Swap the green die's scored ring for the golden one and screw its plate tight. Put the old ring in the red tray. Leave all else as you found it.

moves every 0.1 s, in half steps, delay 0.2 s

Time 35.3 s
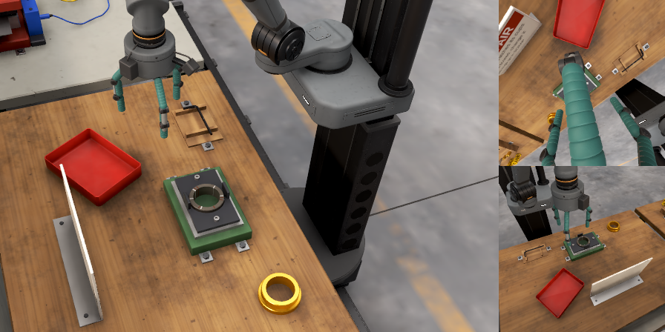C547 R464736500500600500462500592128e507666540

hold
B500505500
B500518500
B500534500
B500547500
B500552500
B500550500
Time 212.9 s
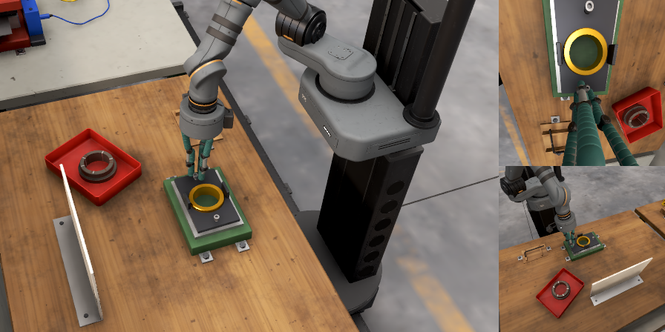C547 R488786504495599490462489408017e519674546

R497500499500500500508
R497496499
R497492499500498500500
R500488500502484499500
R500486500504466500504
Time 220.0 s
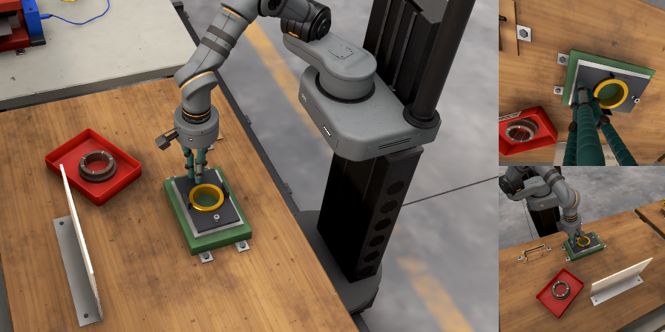C547 R487786502500600500596500470012e517683542

R498500501500410500500
R500500500500388500500
R502498499500386500500
R502500499500386500500e499496498
R500500500500386500500
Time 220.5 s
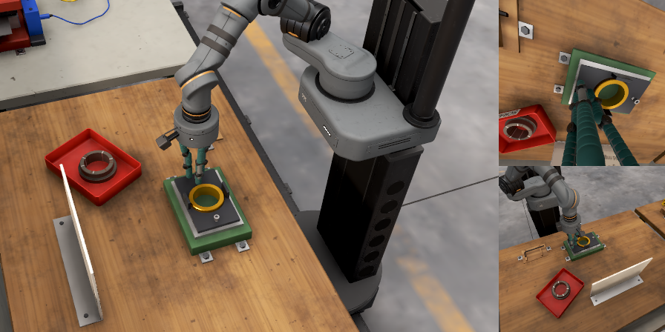C547 R487786502500600500600500494019e517682542

R500500500500388500500
R500500500502388499500
R500500500502386499500
R500500500499386498500e498496501
R500500500499388498500
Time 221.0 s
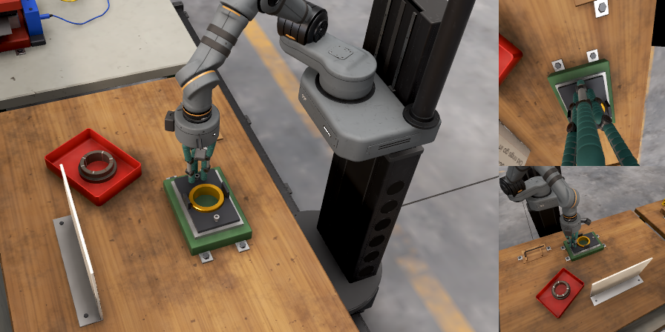C547 R487786502499600500555500583019e517680541

R501500502500388500500
R501500497500386500500
R499500498500386500500
R500500500502388499500e498498496
R501500502502388499500
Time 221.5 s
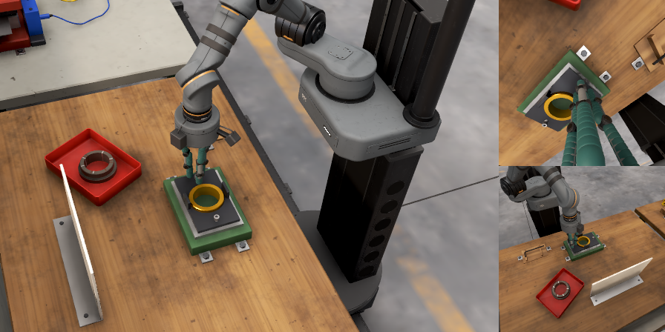C547 R487786502500600500455500589019e516678541

R500500500499386498500
R500500500499386498500
R500500500500388500500
R500500500500388500500
R500500500502388499500e499502498
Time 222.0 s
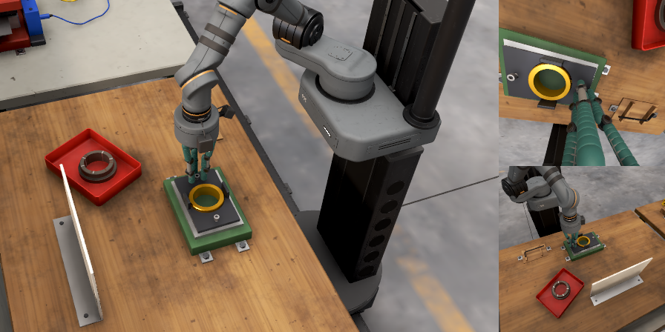C547 R487786502500600500400500495019e515677540

R500500500500388500500
R501500502500386500500
R500500500500386500500
R499500498500388500500
R497500499500388500500
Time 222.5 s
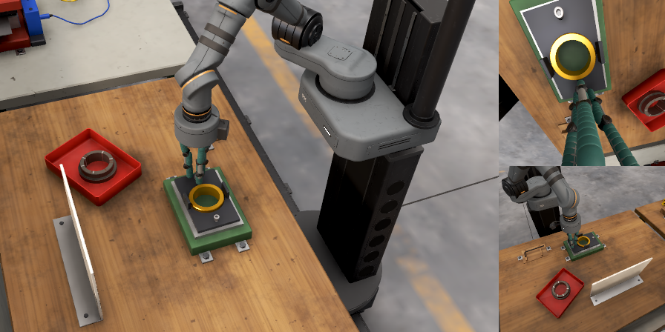C547 R487786502500600500445500417019e515676540

R500500500500388500500
R501500502500412500500
R502500499500456500500
R500500500
hold
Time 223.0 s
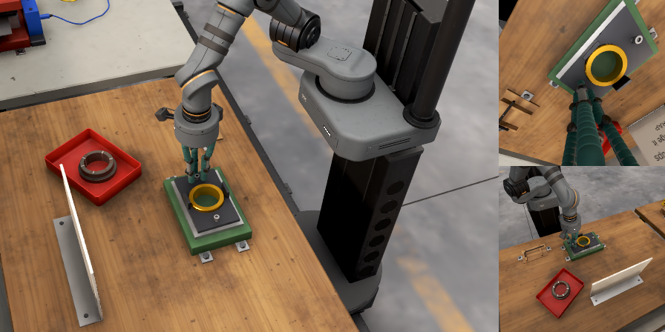C547 R487786502500600500538500407019e515675539

hold
R500500500500500500487
hold
hold
hold
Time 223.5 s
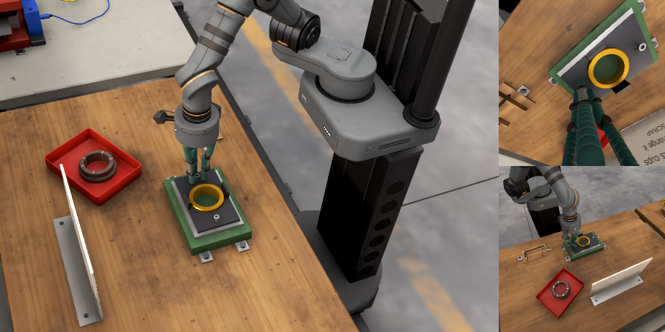C547 R487786502500600500543500410017e515675539

hold
hold
R498500501500526500500e502504505
R498500501500570500500
R498500501501602502500
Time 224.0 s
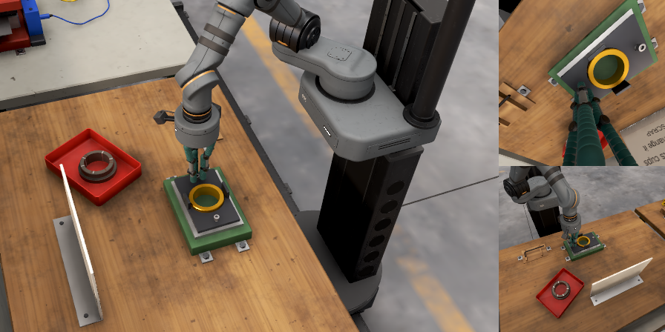C547 R487786502500600500536500407012e515675539

R498500501501612502500
R498500501500614500500
R498500501500614500500e500510504
R498500501500612500500
R498500501500614500500
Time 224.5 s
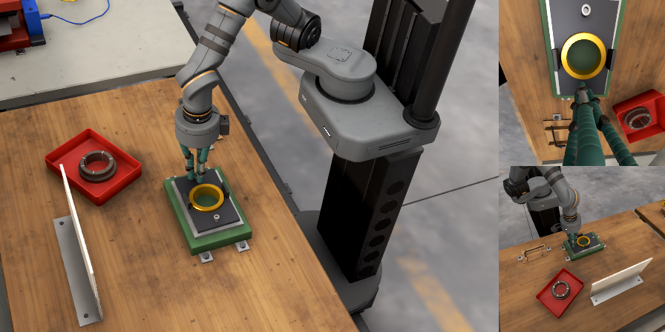C547 R487786502500600500451500413012e515676539

R498500501500614500500
R498500501501614502500
R498500501501612502500
R498500501500612500500
R498500501500612500500
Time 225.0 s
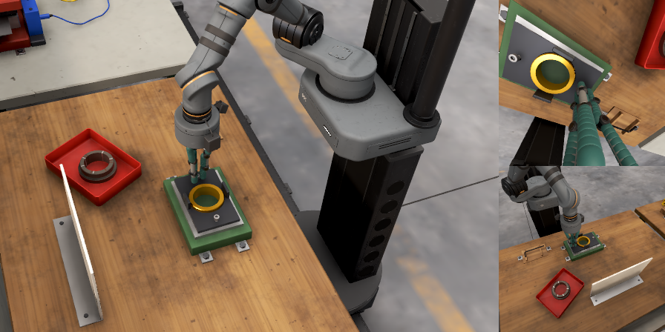C547 R487786502500600500400500499012e515677540

R498500501501614502500
R498500501501614502500
R498500501499612503500
R498500501499614503500
R498500501500612500500
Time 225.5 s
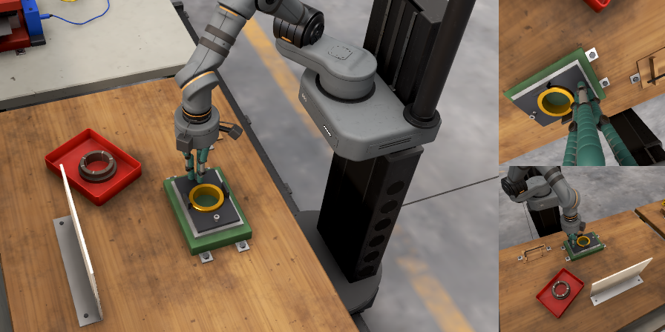C547 R487786502500600500458500591012e515677540

R498500501500612500500
R498500501501614502500
R498500501501612502500
R498500501501612502500
R498500501501614502500
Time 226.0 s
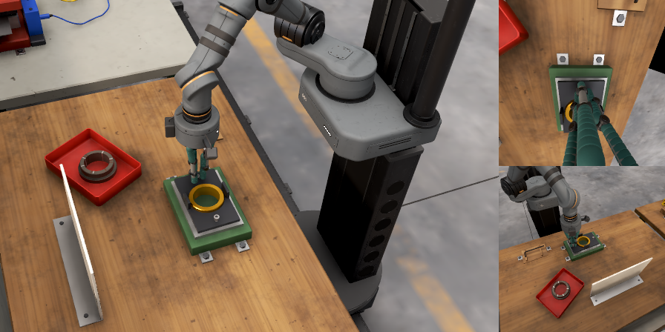C547 R487786502500600500549500587012e515678540

R498500501501614502500
R498500501501612502500
R498500501501612502500
R498500501501614502500
R498500501501612502500
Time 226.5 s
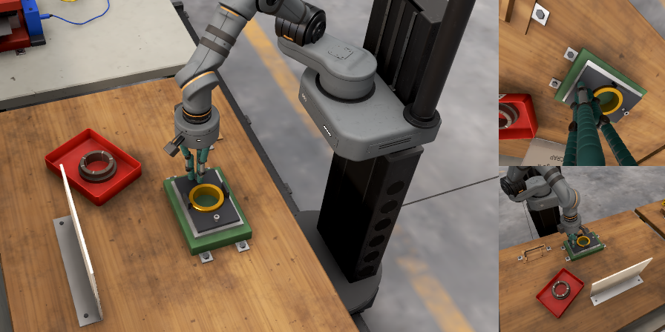C547 R487786502500600500600500501012e516679541

R498500501500562500510e517534519
R498500501500474500508
R499498503498410501500
R499500498500388500500
R499502498500386500500
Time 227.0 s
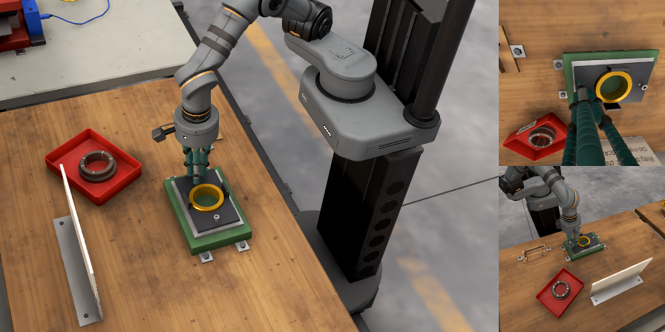C547 R487786502500600500596500473020e517683543

R502500499500388500500
R503498501500388500500
R500500500500386500500
R498500501500386500500e497498497
R500500500499386498500
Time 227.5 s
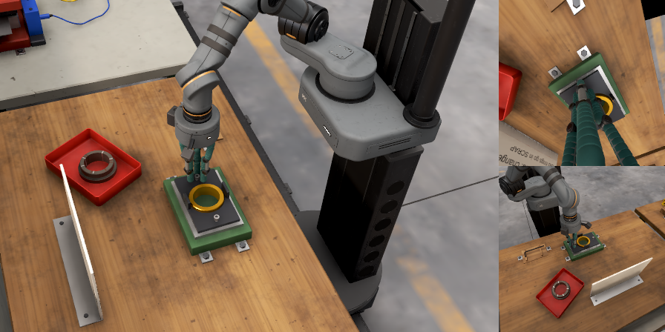C547 R487786502500600500571500570020e517680542

R501500502501386497500
R500500500500386500500
R499500498500388500500
R500500500500388500500
R502500499500388500500e500502496
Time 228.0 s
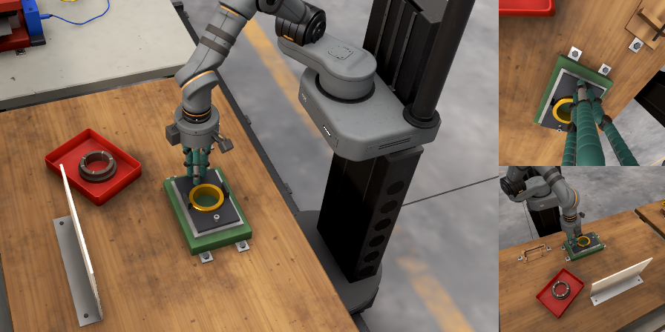C547 R487786502500600500485500599020e516679541

R500500500502386499500
R500500500500386500500
R500500500499386498500
R500500500499388498500
R500500500500388500500
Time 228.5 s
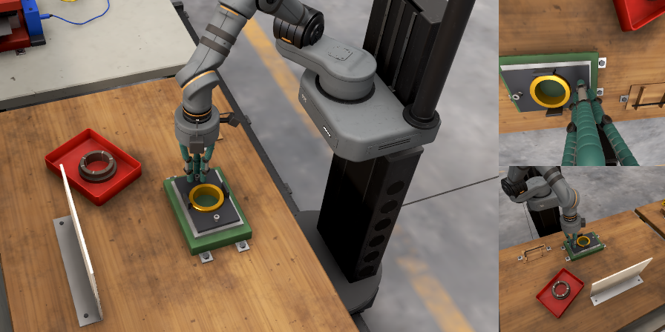C547 R487786502500600500407500536020e516678540

R500500500500388500500
R500500500502388499500
R500500500500386500500e500502500
R500500500500386500500
R501500502500388500500
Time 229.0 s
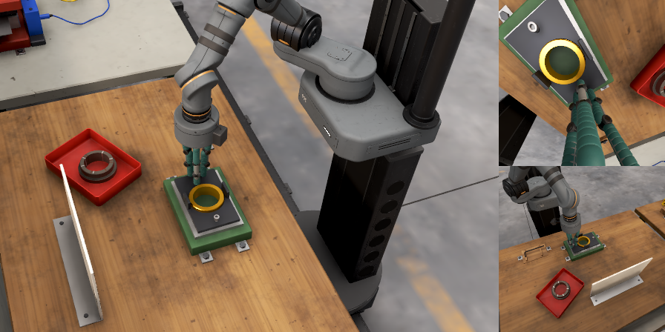C547 R487786502500600500421500438020e515676539

R500500500500386500500
R499500498500386500500
R500500500500386500500
R500500500500412500500
R500500500500456500500
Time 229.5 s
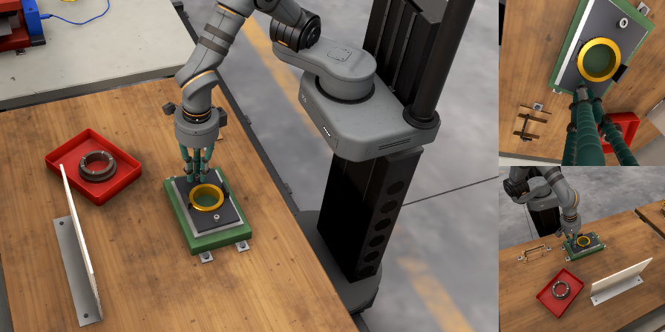C547 R487786502500600500525500403020e515675539

hold
hold
R500500500500502500487
hold
hold
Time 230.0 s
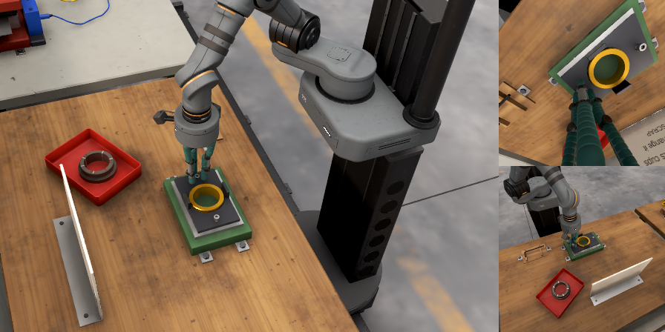C547 R487786502500600500543500410020e514675539

hold
hold
hold
R498500501500508500500
R498500501500546500500
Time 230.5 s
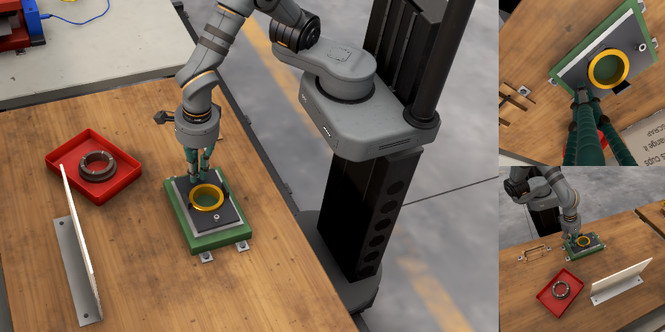C547 R487786502500600500543500410012e515675539

R498500501501588502500e505506506
R498500501501610502500
R498500501500614500500
R498500501500612500500
R498500501500614500500
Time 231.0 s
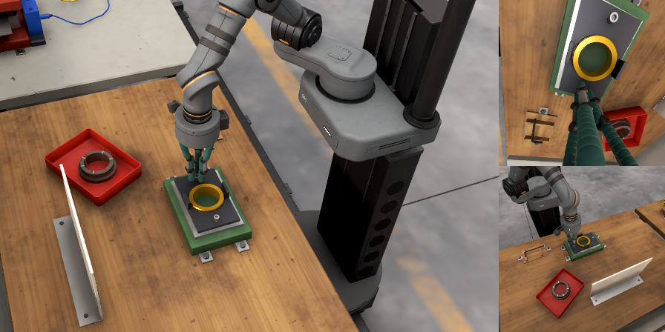C547 R487786502500600500470500405012e515676539

R498500501500614500500
R498500501500614500500
R498500501501612502500e505506506
R498500501501612502500
R498500501500612500500
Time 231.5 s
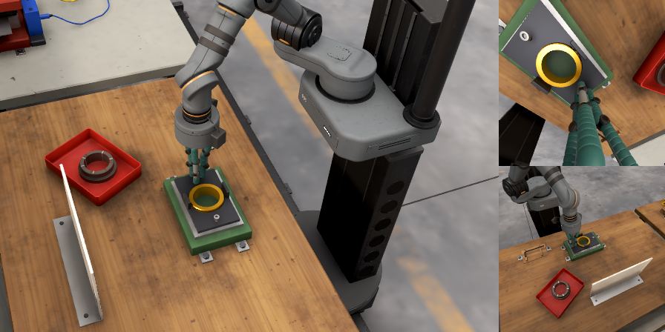C547 R487786502500600500405500469012e515676539

R498500501500612500500
R498500501500614500500
R498500501501614502500
R498500501501614502500
R498500501501614502500
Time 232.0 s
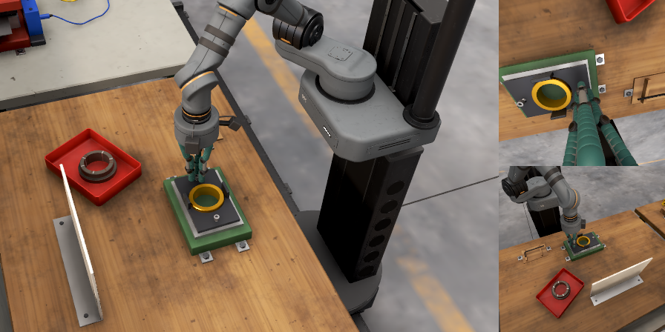C547 R487786502501600500425500566012e515678540

R498500501499612503500
R498500501499612503500
R498500501501612502500
R498500501500614500500
R498500501500614500500
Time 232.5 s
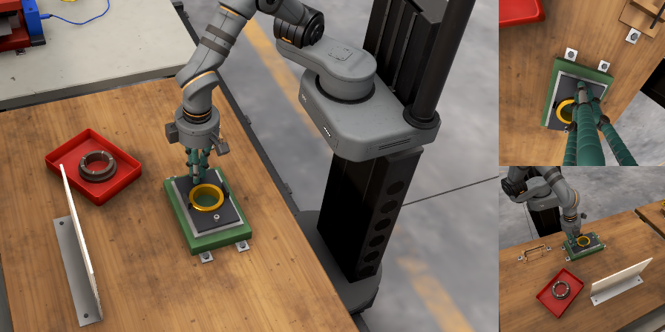C547 R487786502500600500529500596012e516678540

R498500501501612502500
R498500501501612502500
R498500501501612502500
R498500501501612502500
R498500501501614502500
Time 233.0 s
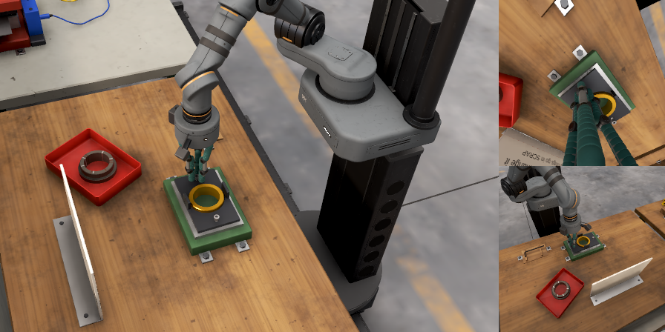C547 R487786502500600500595500533012e516679541

R498500501500614500500e516534517
R498500501500598500510
R498500501499520503507
R498500501500436500500
R499500498500394500500
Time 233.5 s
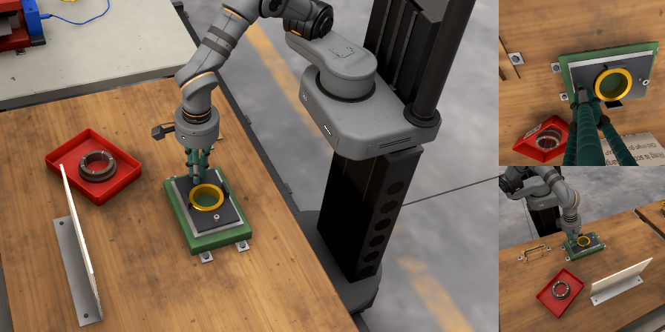C547 R487786502500600500583500444016e518684542

R500500500500386500500
R503498501500388500500
R502500499499388498500
R499500498499386498500
R500500500500386500500e499500498
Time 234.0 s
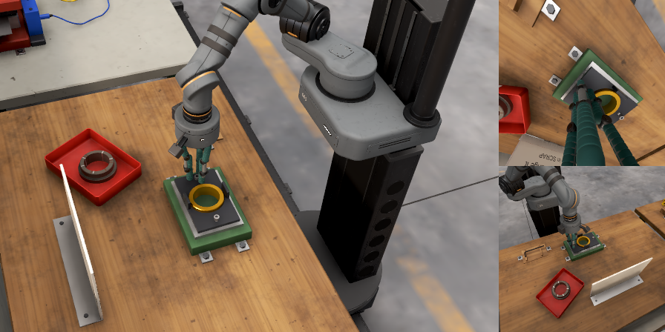C547 R487786502500600500589500545019e517680542

R500500500500386500500
R500500500500388500500
R500500500500388500500
R500500500502388499500
R500500500501388497500
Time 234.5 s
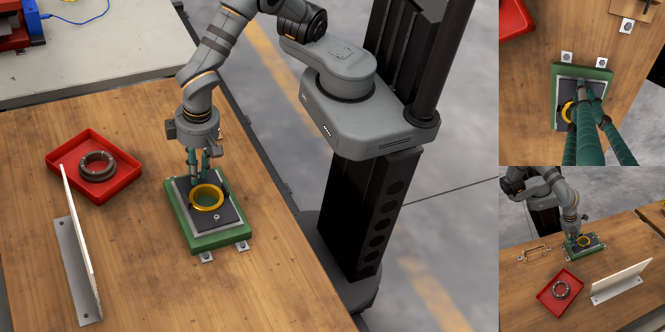C547 R487786502499600500516500599019e516680541

R500500500499386498500
R500500500500386500500e500498500
R501500502500388500500
R500500500500388500500
R499500498500386500500
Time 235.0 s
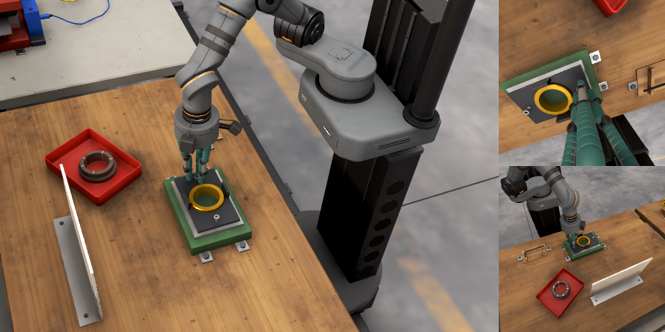C547 R487786502500600500423500564019e516678540

R500500500502386499500
R500500500502388499500
R500500500500388500500e497502499
R500500500499386498500
R501500502500386500500
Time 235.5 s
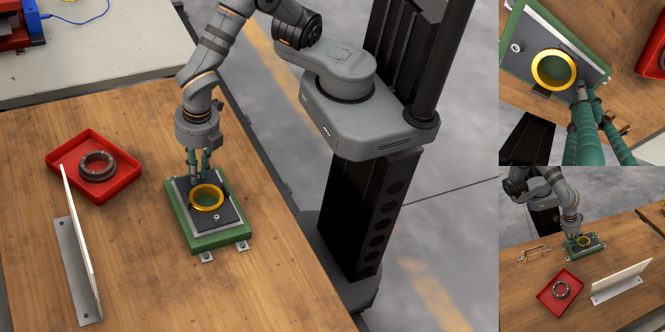C547 R487786502500600500410500456019e515677540

R500500500500386500500
R499500498500388500500
R500500500500388500500
R501500502502388499500e503502501
R500500500502396499500
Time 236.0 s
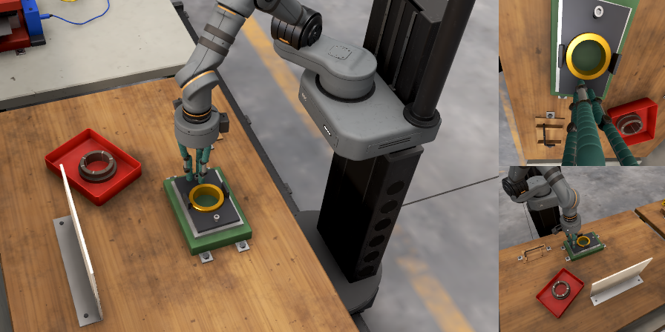C547 R487786502500600500483500401019e515676539

R499500498500434500500
hold
R501500502500496500500
hold
R500500500
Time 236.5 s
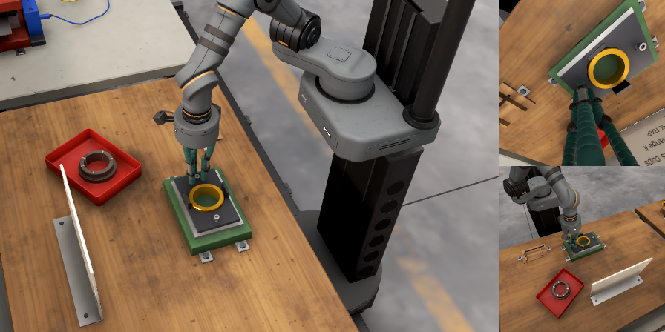C547 R487786502500600500543500410019e515676539

R500500500500500500487
hold
hold
hold
hold
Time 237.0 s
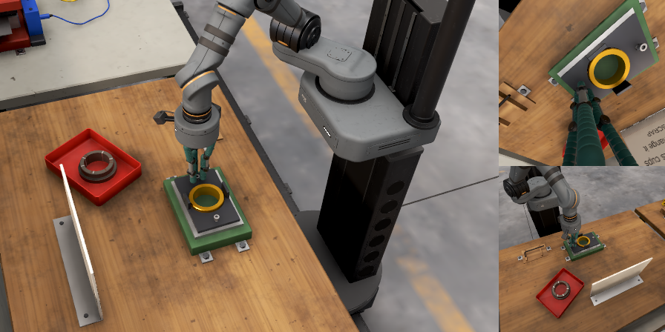C547 R487786502500600500543500410013e515676539

hold
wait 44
R500500500500508500500
R500500500500546500500
R500500500500588500500
R498500501500608500500
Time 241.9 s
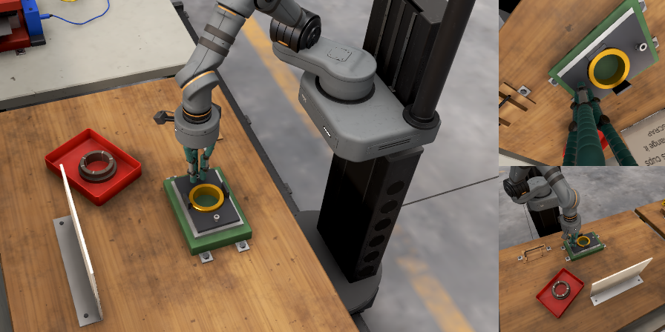C547 R487786502500600500541500409012e515676539

R498500501500614500500
R498500501501614502500
R498500501501612502500e505506506
R498500501500612500500
R498500501500612500500
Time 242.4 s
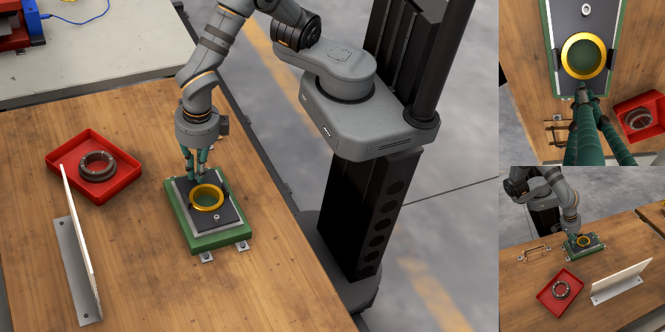C547 R487786502500600500442500419012e515676539

R498500501500614500500
R498500501501614502500
R498500501501612502500
R498500501500612500500
R498500501498614501500
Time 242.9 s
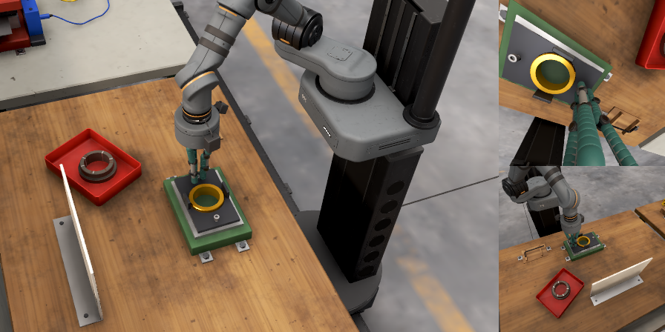C547 R487786502500600500400500499012e515677540

R498500501501614502500
R498500501501612502500
R498500501500612500500
R499500503498614501500
R499500503499614503500
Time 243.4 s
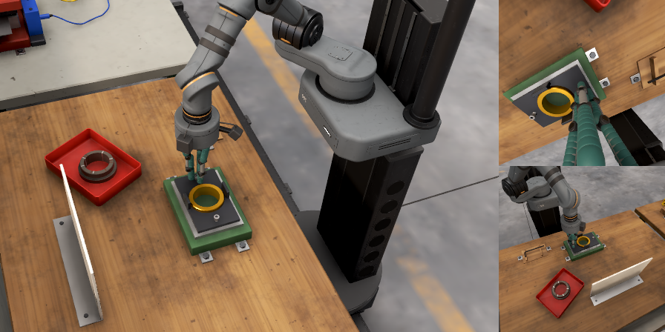C547 R487786502500600501449500586012e515678540

R499500503501612502500
R498500501500612500500
R498500501500614500500
R498500501500614500500
R499500503501612502500
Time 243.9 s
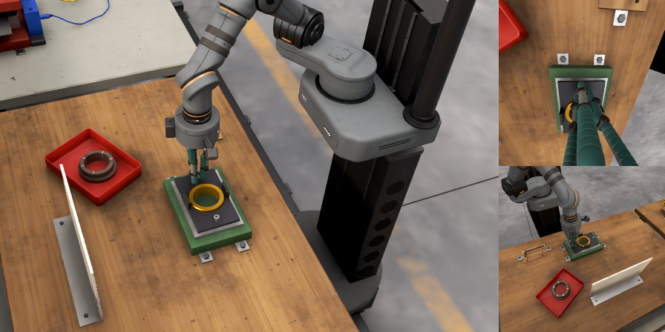C547 R487786502500600500558500582012e515678540

R499498503501612502500
R498498501500612500500
R498500501500612500500e515534513
R498498501500614500500
R499498503501606502500
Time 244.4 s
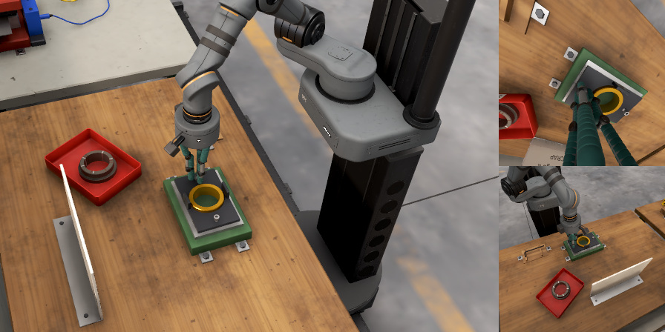C547 R487786502500600500600500502012e516678541

R498498501500566500500
R498498501500526500500
hold
hold
R498498501501498502510
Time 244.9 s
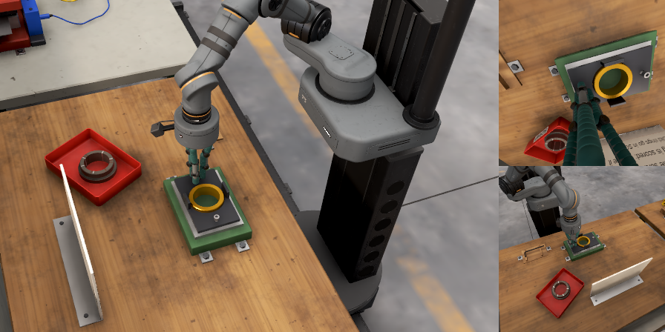C547 R487786502500600500576500435012e518683543

R498498501501498502508
hold
hold
hold
R502496499
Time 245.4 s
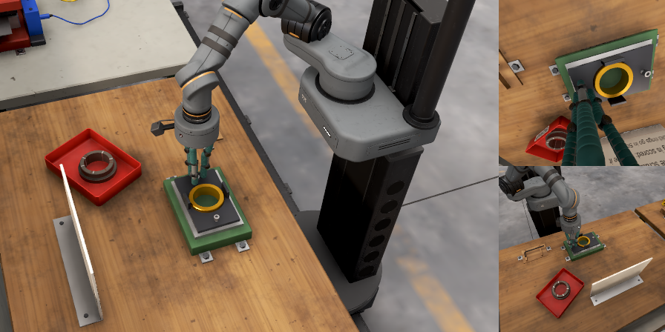C547 R487786502499600500576500435020e518683543

R500490500
R500482500
R500480500499492498500
R500482500499452498500
R500484500500408500500
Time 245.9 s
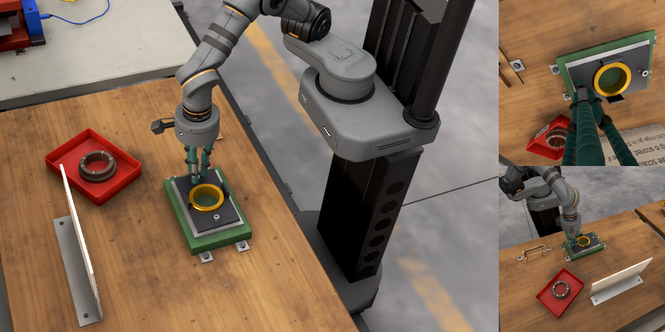C547 R487784502499600500577500436020e518682543

R500484500502396499500
R500486500502406499500
R500488500500410500500
R502490499500410500512
R504490494500412500500e503498497
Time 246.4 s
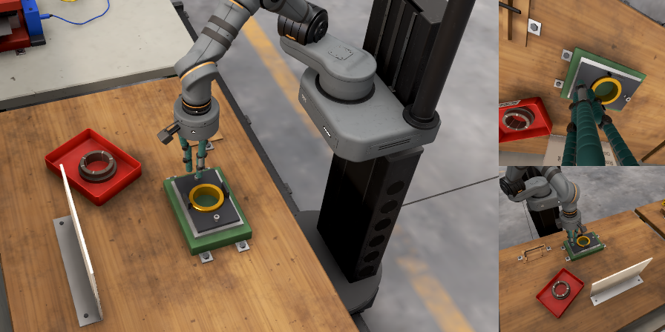C547 R487779502500600500600500508020e518678544

R505494487500412500500e500500491
R508498483500410500500e501500488
R507500481499412498500
R508500479499412498500
R508500479500412500500
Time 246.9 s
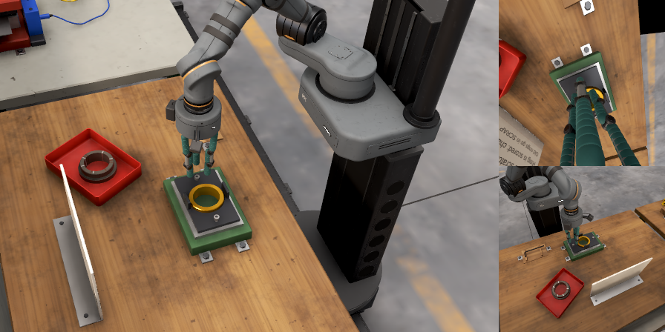C547 R488777500500600500567500574032e519677542

R508500479500412500500
R509500481500412500500
R509500481500412500500
R509500481500412500500
R508500479500410500500
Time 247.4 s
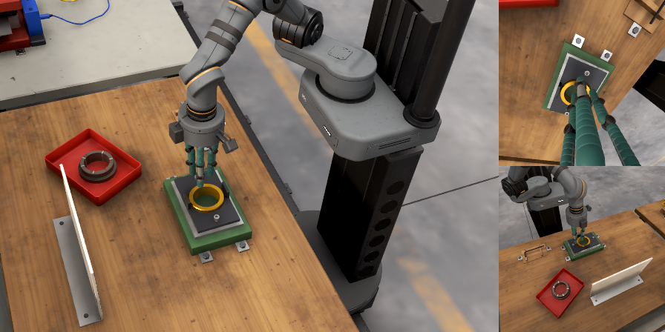C547 R491777494500600500484500599032e518676537

R508500479500410500500
R506500480500412500500e500506487
R508500479500412500500e502506486
R509500481502412499500e501504484
R509500481502412499500
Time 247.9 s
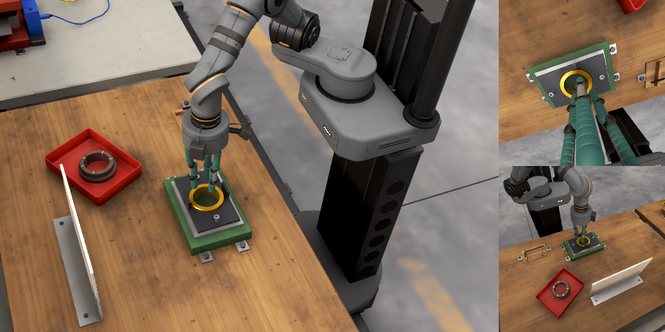C547 R492777489500600500422500562032e519676534

R508502479499412498500
R508500479499410498500
R507500481500412500500
R509500481500412500500
R509500481500412500500
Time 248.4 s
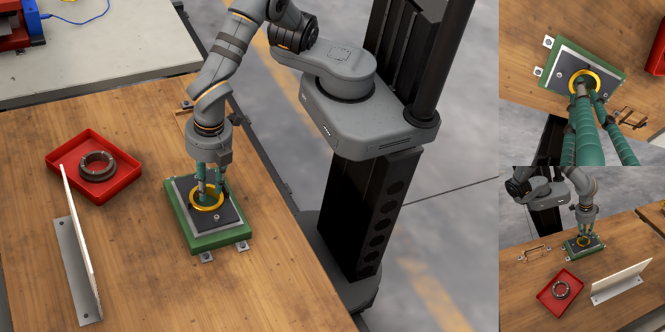C547 R495777483500600500401500485032e519676529

R509500481500412500500
R508500479500410500500
R508500479500410500500
R508500479500412500500e503510488
R509500481500412500500e504510489
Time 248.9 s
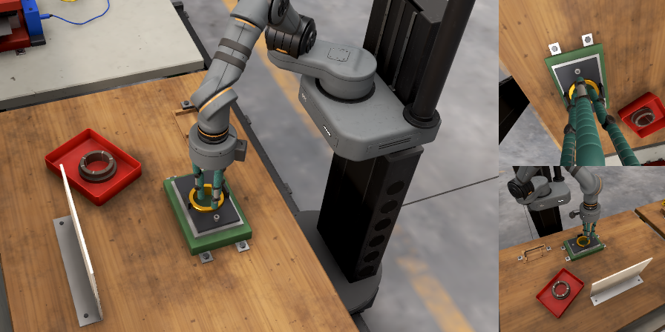C547 R497777478500600500444500417032e519676525

R509500481500406500500
R508502479500402500500
R507506481500422500500
R505510487500448500500
R504512494500472500500
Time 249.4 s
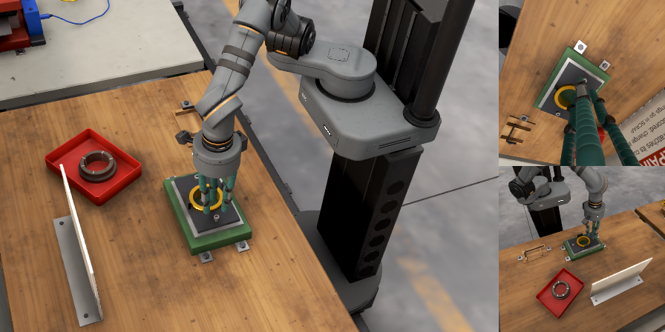C547 R499778473500600500526500403032e520677521

R501510497
R499506498
R500502500
hold
hold
